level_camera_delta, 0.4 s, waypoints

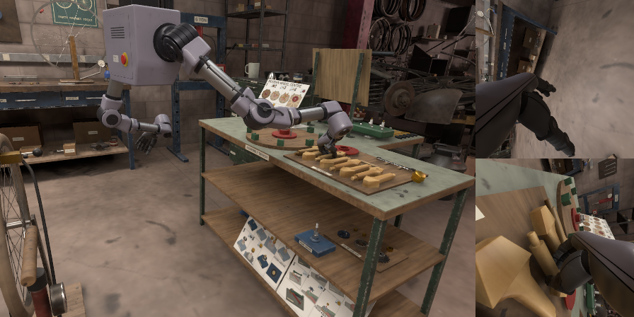R 422 404 1234, 48 82 30, -53 0 85, 20, tips 15 29 124, 22 63 125, 5 63 125, -11 40 59, -27 37 54. L -514 565 1658, -40 85 -34, 47 -12 -87, 96, tips 15 12 123, 26 -105 124, 5 -106 125, -16 -106 122, -40 -102 103. Base. Camera 1232, 1 33 94, 100 -4 0

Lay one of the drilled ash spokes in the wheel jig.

R500465500500500500485t504532487i499484494m500483492r500501498l500502497 L500500500
